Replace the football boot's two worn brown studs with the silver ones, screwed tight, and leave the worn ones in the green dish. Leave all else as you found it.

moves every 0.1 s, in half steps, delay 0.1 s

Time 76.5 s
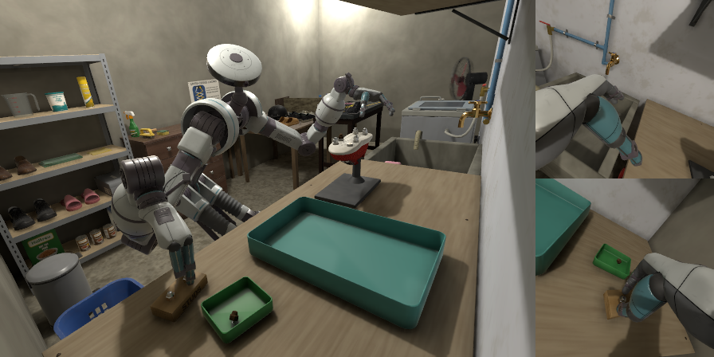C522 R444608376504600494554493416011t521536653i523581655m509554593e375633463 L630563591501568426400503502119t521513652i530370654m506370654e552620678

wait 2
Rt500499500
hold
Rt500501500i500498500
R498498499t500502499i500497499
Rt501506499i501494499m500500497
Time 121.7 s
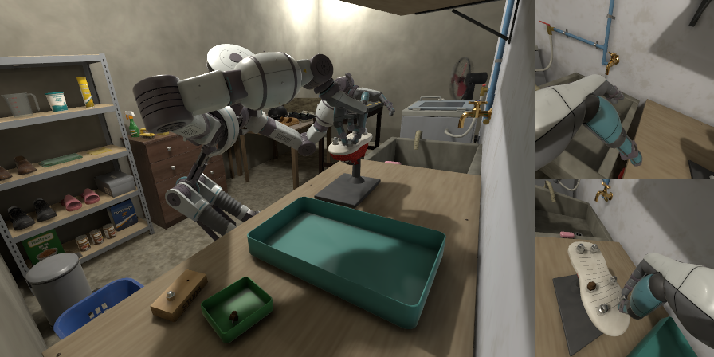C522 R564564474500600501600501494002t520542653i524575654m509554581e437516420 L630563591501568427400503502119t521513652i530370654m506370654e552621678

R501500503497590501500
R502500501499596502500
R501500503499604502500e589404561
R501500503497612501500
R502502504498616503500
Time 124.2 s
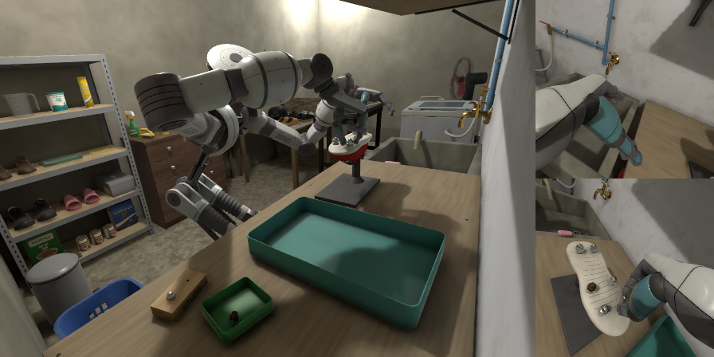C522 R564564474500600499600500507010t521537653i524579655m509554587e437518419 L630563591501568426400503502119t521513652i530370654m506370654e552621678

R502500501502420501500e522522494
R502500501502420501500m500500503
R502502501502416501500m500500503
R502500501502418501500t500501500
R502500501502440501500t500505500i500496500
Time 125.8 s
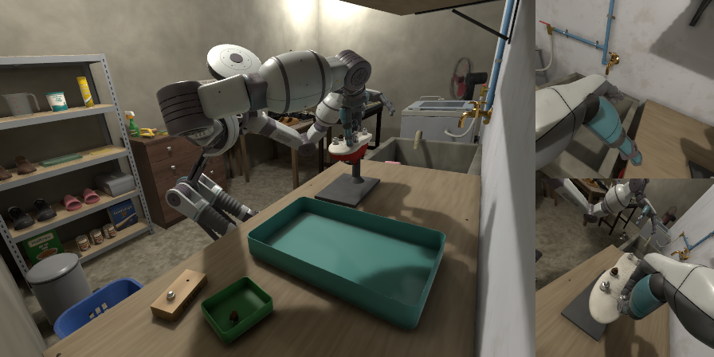C522 R565564474500600500551500586004t521540653i524574655m509554586e449521419 L630563591501568427400503502119t521513652i530370654m506370654e552621678

R498498499500576500500m500501498
R500498500501580498500t502506499i501495499m500501498
R500498500499580497500t502507498m500501497
R497498501499580497500i501494498m500500497e479486504
R499498502498580499500t501508498i501493498m500500497
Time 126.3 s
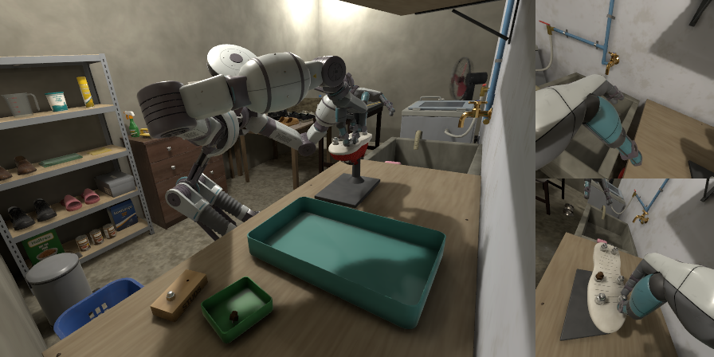C522 R564564474499600501595501531004t521541653i524574655m509555582e437519419 L630563591501568426400503502119t521513652i530370654m506370654e552621678

R499498502500580500500
R499498502500582500500t502508498m500501498
R499500502498584499500t502509498i501493498
R499500502498590499500e550424536
R501500503497596501500
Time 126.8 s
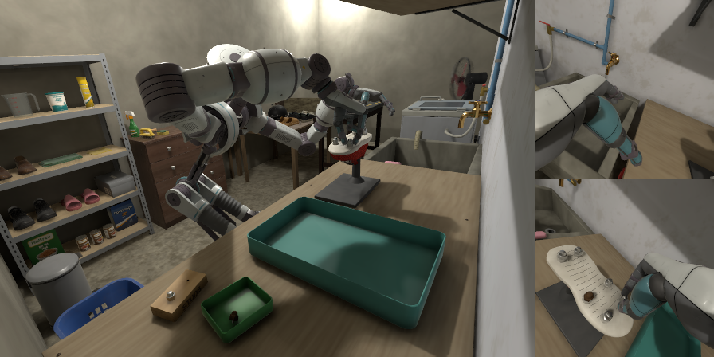C522 R564564474500600501591500460003t521542653i524574655m509556579e442506424 L630563590501568427400503502119t521513652i530370654m506370654e552621678

R501500503499604502500
R501500503499612502500e602404576
R501502503499616502500
R501502503498616503500
R501502503500616504500e607448579
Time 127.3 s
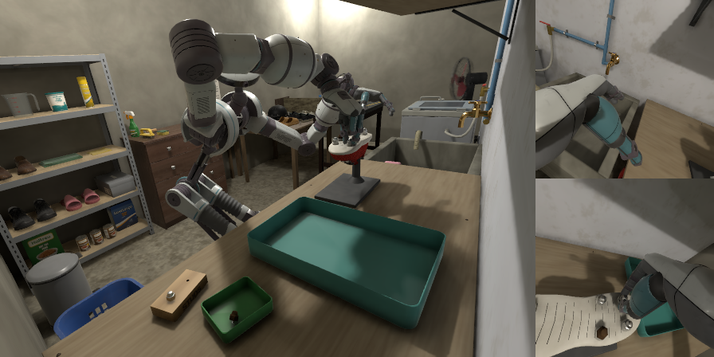C522 R564564474502600502529501404003t520542653i524574655m509556579e460488437 L630563591501568427400503502119t521513652i530370654m506370654e552621678

R501502503500610504500t502506499i500495499
R501502503500576504500t501502500i500498500
R501502503498534503500t500499500i500501500
R499502502498490503500
R498502499501456503500t500499500e476512477
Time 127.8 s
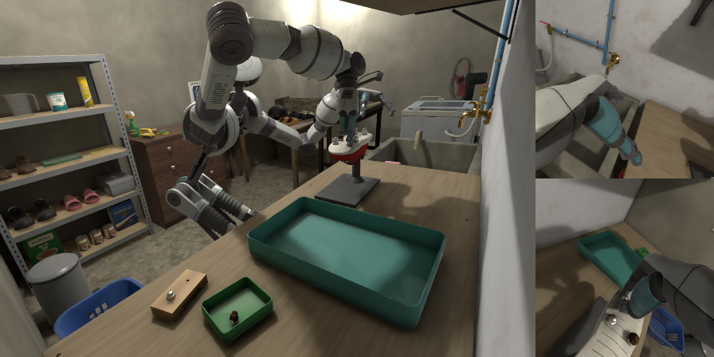C522 R564564475502600500456500410004t520542653i524576655m509556579e478480451 L630563591501568427400503502119t521513652i530370654m506370654e552620678

R498500499501426503500t500499500i500501500
R499500497500404500500t500497500i500503500
R499500497500394500500t500496500i499503500e410550429
R498498499500392500500
R499498497501392498500t501498500i500501500m500499503
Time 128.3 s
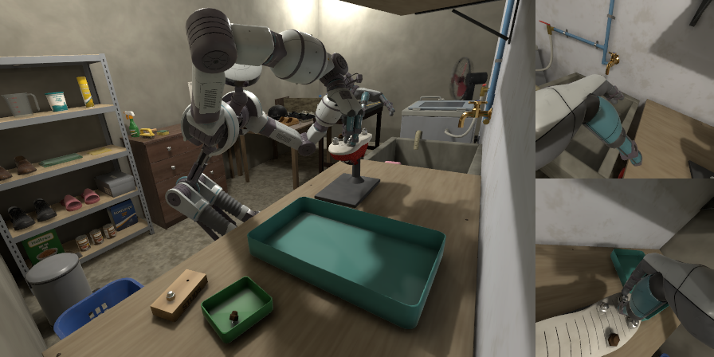C522 R564564474499600500520500402009t520538653i524579655m509556579e464486440 L630563591501568426400503502119t521513652i530370654m506370654e552621678

R501498498501392498500m500499504
R499500497501398498500m500499509
R501500498501404498500t501502500i500499500m500499512e426594445
R501500498502428497500t500505500i500495500
R501500498502458497500t500506500
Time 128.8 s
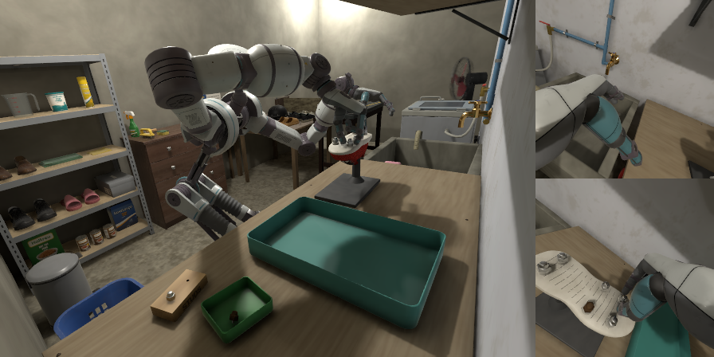C522 R564564474499600499593501464009t521537653i524579655m509554590e441510423 L630563591501568426400503502119t521513652i530370654m506370654e552621678

Rt500505500i500494500
R502500501503496499500t500503499i500498499
Rt501506498i501495498m500500497
Rt501508497i501493497m500499496
R500500500500500500500
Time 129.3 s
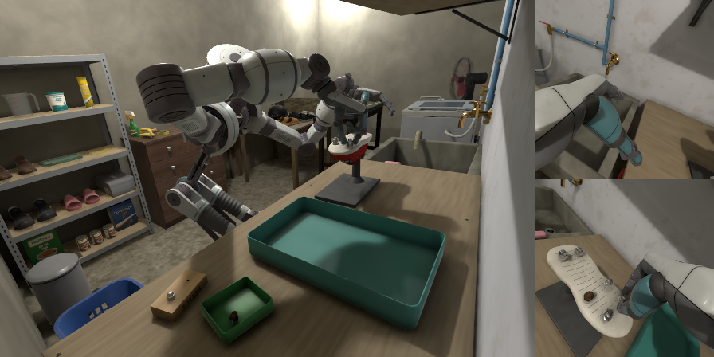C522 R564564474500600500597500475005t521540654i524575655m509554593e439512421 L630563591501568426400503502119t521513652i530370654m506370654e552621678

Rt501509497i501493498m500500496
Rt501508498i501494499m500500497
R500498500500494500500t500504499i500497499m500500499
R500498500498486499500t500499500i500500499m500500502
R500498500499476497500i500501500
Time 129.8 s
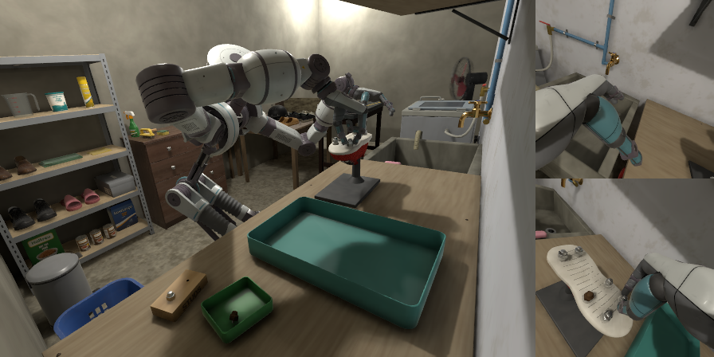C522 R564564474500600500597500478004t521540653i524575655m509554587e438513421 L630563591501568427400503502119t521513652i530370654m506370654e552621678

R500498500500468496500t500499500m500500502
R498500499500464496500t500499500i500501500
R498500499500462496500t500498500i500502500
R501500498500462496500
R501500498500462496500t500501500m500501503
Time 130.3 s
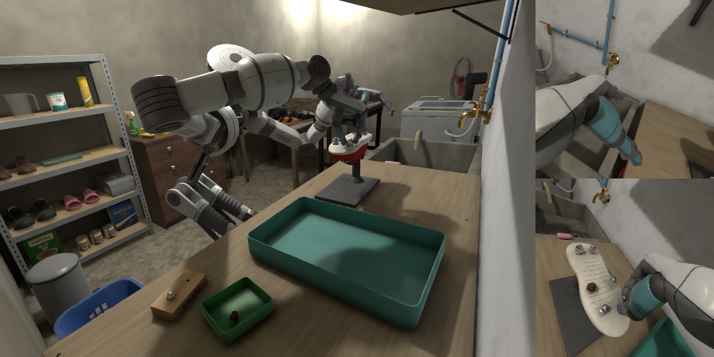C522 R564564474503600500600497504007t521538653i524577654m509554590e435518419 L630563591501568427400503502119t521513652i530370654m506370654e552621678

R500500500502468497500t500505500i500497500
R498500499501478498500
Rt500505500i500496500
R500500500500504500500t500499500i500496500
R500500500502518501500t501507498i501493498m500500499
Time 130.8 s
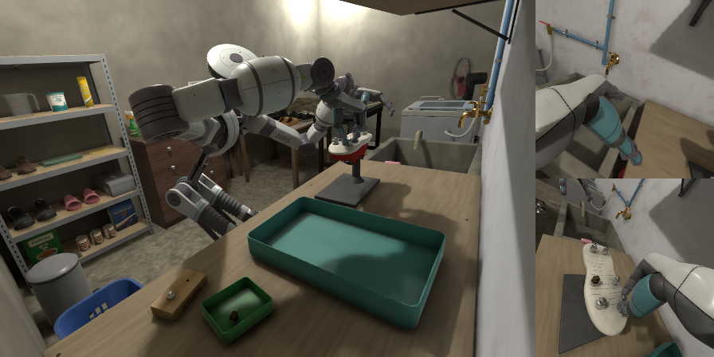C522 R564564474506600502596494527004t521541653i524575655m509555593e434522418 L630563591501568427400503502119t521513652i530370654m506370654e552621678

R499500502500530500500t502520493i503482493m500500496e500498500
R499500502500538500500t504531488i505473488
R499500502500542500500t504531487i505472487m500500496
R499498502500542500500m500500496
R499500502500540500500t505530488m500500496
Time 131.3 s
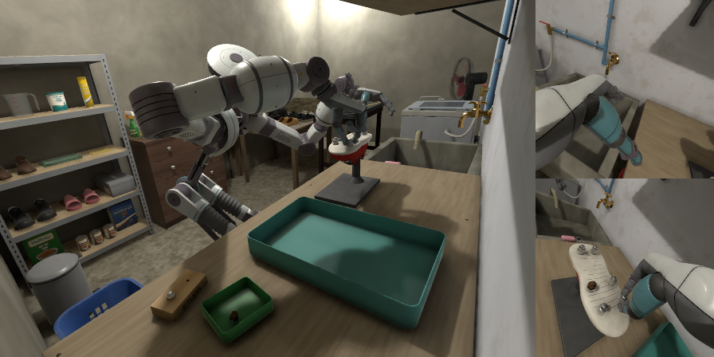C522 R564564474506600501600494501000t520543652i525573654m509555589e434520418 L630563591501568427400503502119t521513652i530370654m506370654e552621678

R499498502500540500500t507529488i501472487m500500496
R501498503498540499500m500500496
R501500503498540499500t510529488m500500496
R501498503500540500500
R501500503500540500500t511529488m500501497
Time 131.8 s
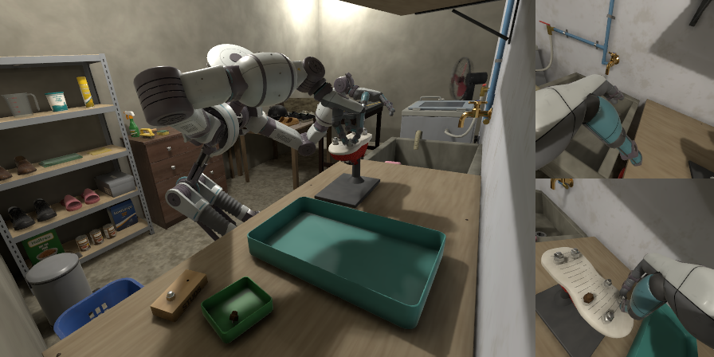C522 R564564474506600498594494466000t517544652i529572654m509555582e438512421 L630563591501568427400503502119t521513652i530370654m506370654e552621678

R501500503499542502500
R501500503499542502500t513530488m500501498
R501500503499540502500
R501500503500532500500e533470519
R502500501500520500500
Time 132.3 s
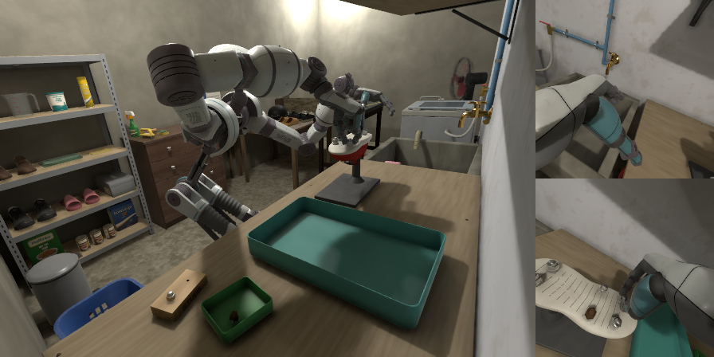C522 R564564474505600496574494433000t517544652i529572654m509556579e448500428 L630563591501568427400503502119t521513652i530370654m506370654e552620678

R502500501500510500500t515530488
hold
hold
R502500501499506502500t517530488
R502500501499512502500
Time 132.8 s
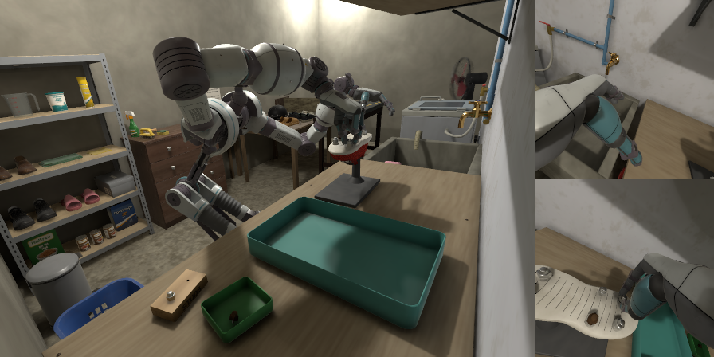C522 R564564474505600496569494428000t517544652i529572654m509556579e449499428 L630563591501568427400503502119t521513652i530370654m506370654e552621678

R501500503500512500500
R502500501500510500500
R502500501t518531487i501472487
hold
R502500501502502501500
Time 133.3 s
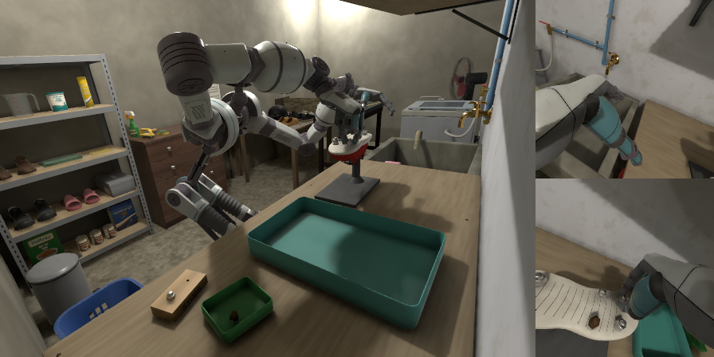C522 R564564474505600495563493423000t517544652i528572654m509556579e451496430 L630563591501568427400503502119t521513652i530370654m506370654e552621678

Rt522532486i505475489
hold
hold
Rt518531487i499471486
R503500502500500500500i497470485
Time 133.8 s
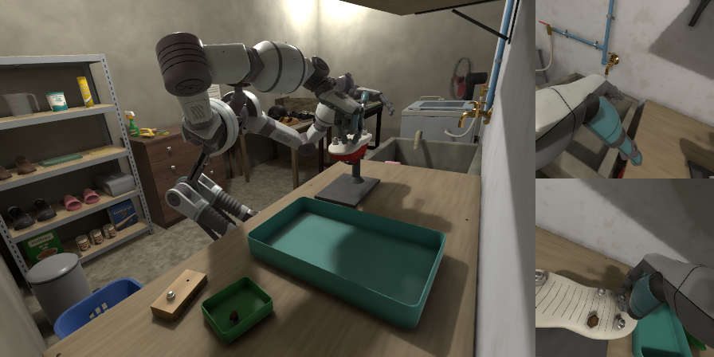C522 R563564474504600496563494422000t521544652i533572654m509556579e451497430 L629563590501568427400503502119t521513652i530370654m506370654e552621678

hold
Ri502473488
hold
Rt513520494i500483494
Rt500503499i497495498
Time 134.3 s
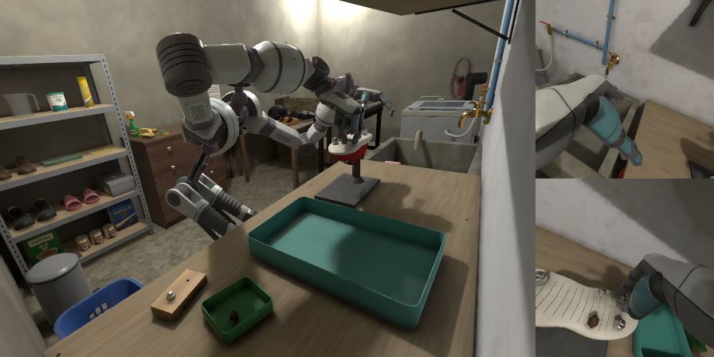C522 R563564474504600496563494423000t520544652i532572654m509556579e450497430 L630563590501568427400503502119t521513652i530370654m506370654e552621678

Rt497499500i496500500
Rt499499500i499500500
Rt501499500i499501500
Ri499501499
Rt502496500i499504499
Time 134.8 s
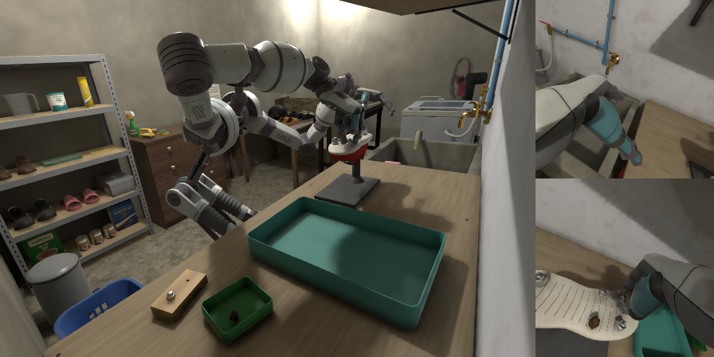C522 R564564474504600496563494423004t516541652i527575655m509556579e451497430 L630563591501568427400503502119t521513652i530370654m506370654e552621678

Rt504493500i498507500m500499506
Rt505492500i496508500m500500507
Rt503497501i497504501m500500507
R502500501501496503500i498500501m500500507
R504500500506484506500i500498500m500499506
